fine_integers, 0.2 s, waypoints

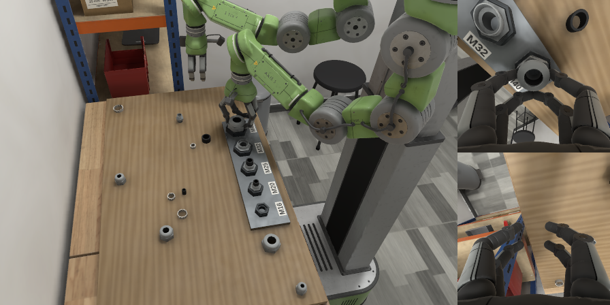R 438 -338 98, 0 0 -100, 19 98 0, 37, tips 19 -26 147, 18 27 146, -18 26 146, -18 -26 147. L 338 -128 56, 1 0 -100, 78 -63 0, 43, tips 21 29 146, 18 -31 146, -18 -5 140, -18 5 139. Base. Camera 547 740 832, -14 -68 -72, -98 19 1
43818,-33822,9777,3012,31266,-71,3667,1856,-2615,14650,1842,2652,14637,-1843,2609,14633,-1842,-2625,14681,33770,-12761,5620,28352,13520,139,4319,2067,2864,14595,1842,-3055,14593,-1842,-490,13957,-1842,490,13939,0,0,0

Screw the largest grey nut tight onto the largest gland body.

43880,-33838,9744,3012,31272,-80,3665,1852,-2622,14649,1842,2662,14632,-1842,2642,14641,-1842,-2656,14689,33610,-12507,5015,29057,12095,22,2789,1852,-951,12928,1992,2160,11886,-1842,1846,12481,-1842,-1830,12469,20,7,0
